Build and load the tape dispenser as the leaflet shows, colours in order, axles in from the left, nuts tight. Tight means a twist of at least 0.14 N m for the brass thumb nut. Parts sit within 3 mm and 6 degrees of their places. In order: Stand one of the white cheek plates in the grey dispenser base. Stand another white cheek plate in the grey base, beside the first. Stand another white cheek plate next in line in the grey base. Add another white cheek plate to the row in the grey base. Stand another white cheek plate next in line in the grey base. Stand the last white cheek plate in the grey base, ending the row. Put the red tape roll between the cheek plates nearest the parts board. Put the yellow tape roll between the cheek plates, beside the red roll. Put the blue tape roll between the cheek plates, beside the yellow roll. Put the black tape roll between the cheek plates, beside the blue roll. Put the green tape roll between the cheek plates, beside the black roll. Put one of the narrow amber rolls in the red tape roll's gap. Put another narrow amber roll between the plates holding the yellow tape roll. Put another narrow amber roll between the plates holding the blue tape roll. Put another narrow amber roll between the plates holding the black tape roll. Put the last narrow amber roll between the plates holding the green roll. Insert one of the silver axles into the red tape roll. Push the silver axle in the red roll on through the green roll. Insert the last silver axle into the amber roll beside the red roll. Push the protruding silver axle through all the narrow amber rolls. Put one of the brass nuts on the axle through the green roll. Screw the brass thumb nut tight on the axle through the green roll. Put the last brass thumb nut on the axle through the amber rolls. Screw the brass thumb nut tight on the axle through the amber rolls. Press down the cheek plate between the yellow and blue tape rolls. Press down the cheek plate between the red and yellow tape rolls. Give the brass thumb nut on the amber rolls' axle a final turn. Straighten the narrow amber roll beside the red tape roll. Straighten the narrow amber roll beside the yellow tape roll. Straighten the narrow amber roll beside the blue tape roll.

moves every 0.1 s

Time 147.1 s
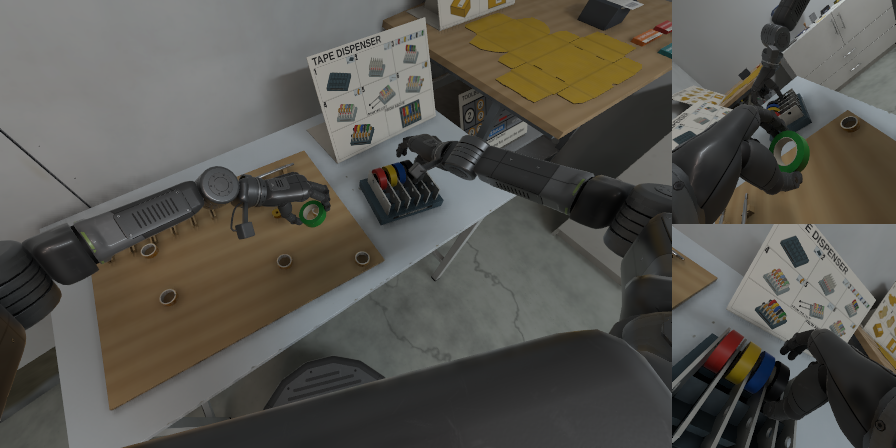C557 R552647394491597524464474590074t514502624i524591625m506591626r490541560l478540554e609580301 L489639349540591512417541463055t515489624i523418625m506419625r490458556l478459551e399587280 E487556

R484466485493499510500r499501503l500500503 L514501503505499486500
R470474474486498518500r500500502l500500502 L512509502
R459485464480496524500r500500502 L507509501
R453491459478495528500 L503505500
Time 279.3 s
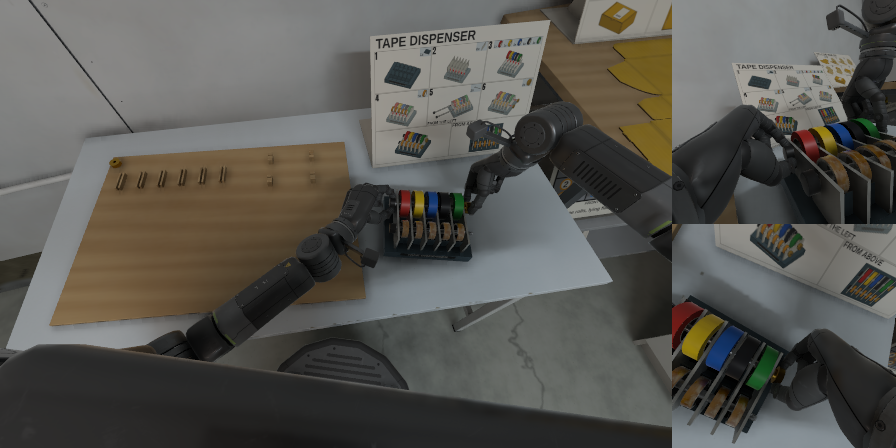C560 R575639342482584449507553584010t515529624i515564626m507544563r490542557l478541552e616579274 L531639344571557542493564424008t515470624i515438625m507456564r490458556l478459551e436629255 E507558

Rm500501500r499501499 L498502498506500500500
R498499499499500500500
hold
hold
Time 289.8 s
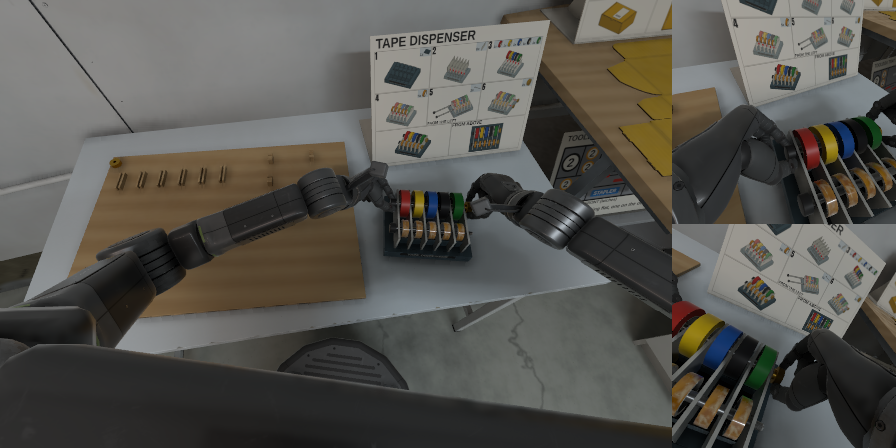C560 R576639341488599512509489599010t515528624i515563625m507544567r490541560l479540554e627585246 L532639345566575493492498400008t516470624i516439626m506456567r490460559l479459554e425608294 E507558

R499499506465500503500m500500497r500501497l500501498 L498500494537499496500
R498499505467500503500 L498501495537499496500i502515495m500500497l500499498
R497499504470499503500m500500497r500501498l500501498 L498501495533500497500
R498500504473499503500 L499500496530500497500m500499498r499499499
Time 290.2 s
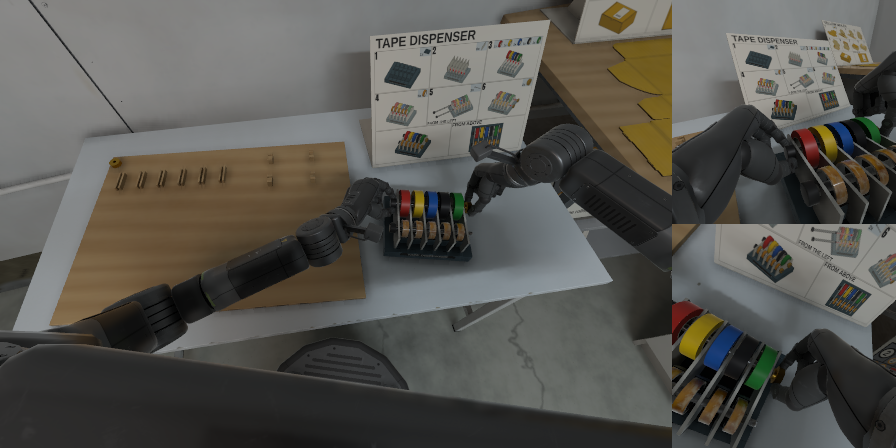C560 R576639341483593467508534594010t515528624i515563625m507544564r490542557l478541552e622582263 L531639344569566528492546411008t515470624i515438626m506456564r490459557l478458552e425621275 E507558

R498500503476500502500 L499501497527499497500
R498500502481500501500t501514496m500501499r500501499l500501499 L499502496522499498500
R498499501488500501500 L499503497515499499500m500500499r500498499l500500499
R499499500494500500500 L499502498507500500500
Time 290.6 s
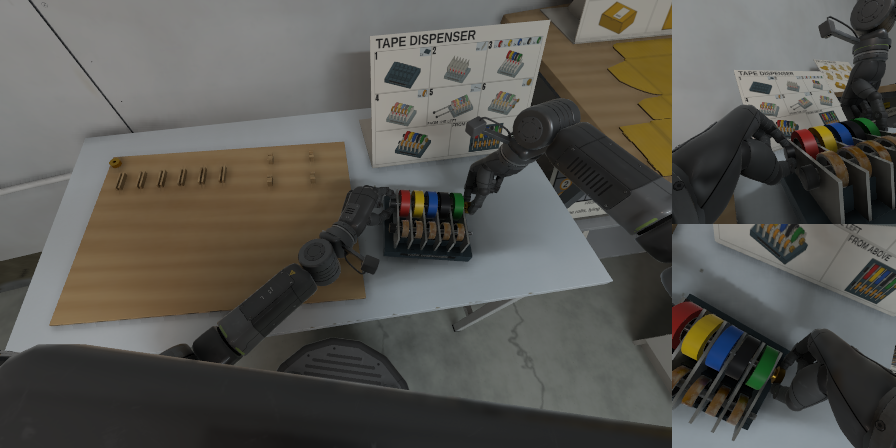C560 R575639342481582446507556583011t515529624i515563625m507545563r490542556l478542551e614582275 L531640344571554545494568427008t515469624i515438626m506455563r490457556l478458551e437630253 E507558

hold
hold
R498498500t501511497i502490497 L498499499t501489497i502513496
R499497500502500500500t500504499i500496499 L498498499499499500500t500496499i501505499
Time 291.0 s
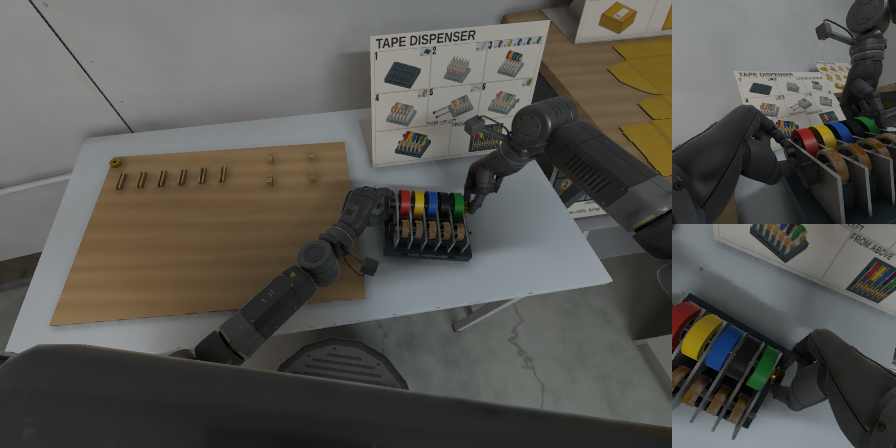C560 R575639342482582445507556582011t515529624i515564625m507545563r490542556l478542551e614582276 L531640344571554545494568427008t515469624i515438626m506455562r490457556l478458551e439630251 E507558

R499497499506500500500t500499500i500501500 L499496500494500500500t500501500i500499500
R499497498512500499500t500499500i500501500 L500496501488500500500t500501500i500499500e465486548
R499497496519500498500t500498500i500501500 L499497503479500501500t501501500i500498500e463476563
R499497495524500498500t500498500i500502500 L498498504473500502500t501502500i500498500
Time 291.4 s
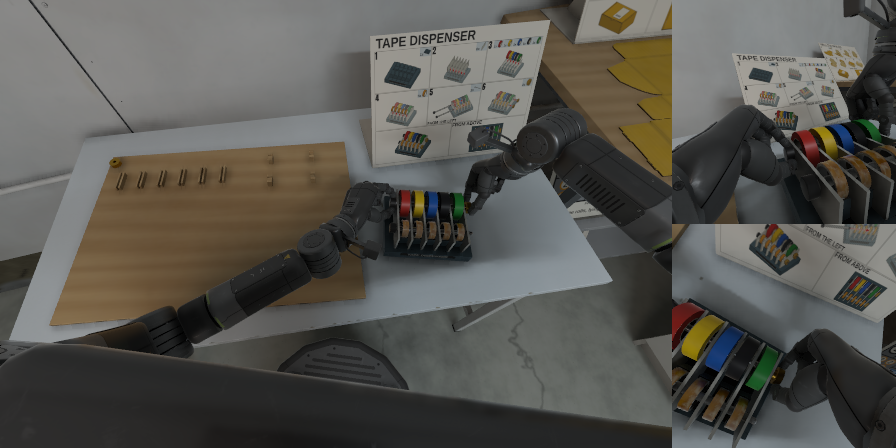C560 R576639342484592463508538592014t515527624i515566625m507545563r490542556l478542551e619582269 L531639344570563533494551414011t515472625i515436626m506455562r490457556l478458551e428625267 E507558

R500498494527500498500t500497500i500502500 L498498504469501503500t501505500i500495500m500500501r500501501l500500501
R500499493530500498500t500498500i500502500 L499499503466501504500t500504500m500501505r500502504l500501504
R499499492533500498500m500499502r500499502l500499501e518501456 L500499504463501504500t500501500m500501504r500501503l500501503
R498499492533500498500i500501500m500499505r500497503e512504459 L500499504463501503500i500500499m500502508r500502506l501502505
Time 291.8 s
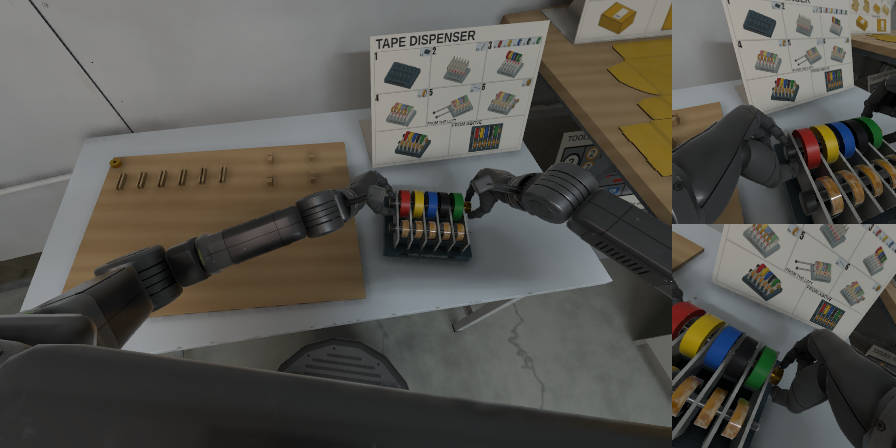C560 R576639341487599506508495600017t515524624i515568625m507544564r490542557l478542552e626583253 L531640345567574498492504400017t515475625i515431626m506456567r490458559l478459554e423612289 E507558

R498500493531500498500i500501500m500500506r500498506l500499503 L499498505465500503500m500502505r500501504l500500503
R498501494529500498500m500500506r500500504l501498506 L499499505467500503500r500500504l500499503
R498502495528500498500m500500503r500500503l501499503 L500499504468500502500m500500502r500500502l500500502
R499503495528500498500m499500502r500500502l500500502 L500499504469500502500r500500502
